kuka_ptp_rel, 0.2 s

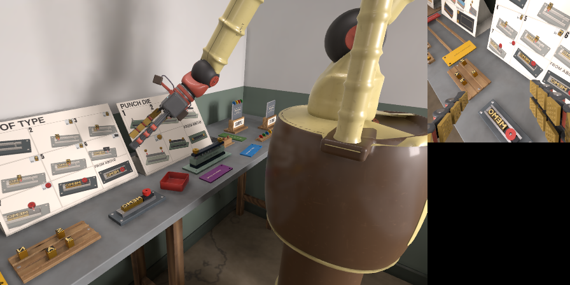R joints -20 -26 96 79 111 30 49, 491 309 1070, 40 64 -66, 78 -62 -14, 90. Torso joints 419. Base. Camera -107 710 1332, 57 -73 -36, -78 -62 2

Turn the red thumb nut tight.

PTP_REL {A1 1.23, A2 0.32, A3 -0.13, A4 1.60, A5 5.66, A6 4.87, A7 -6.46}
